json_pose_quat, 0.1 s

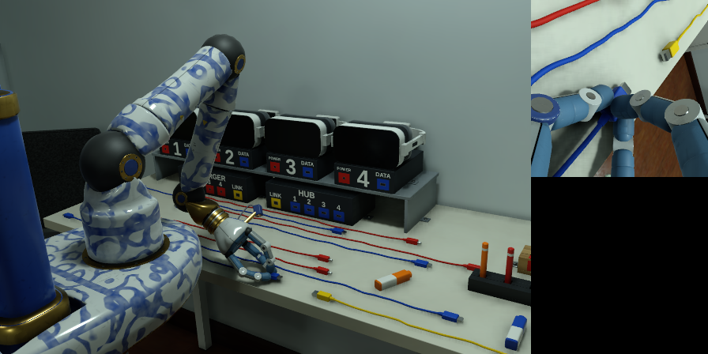R 334 -125 22, 9 -81 -58, -81 -40 43, 5, tips 0 -14 146, 1 0 140, -12 11 146. Base. Camera -520 -771 612, 75 57 -33, 58 -81 -6
{"arm": {"position": [0.334, -0.125, 0.022], "rotation": [0.388, 0.799, -0.389, 0.243], "gripper": 0.005, "thumb": [0.000, -0.014, 0.146], "index": [0.001, 0.000, 0.140], "middle": [-0.012, 0.011, 0.146]}, "base": [0.000, 0.000, 0.000]}

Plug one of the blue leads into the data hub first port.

{"arm": {"position": [0.333, -0.125, 0.030], "gripper": 0.000, "thumb": [0.000, -0.009, 0.143], "index": [0.005, 0.003, 0.143], "middle": [-0.008, 0.001, 0.142]}}
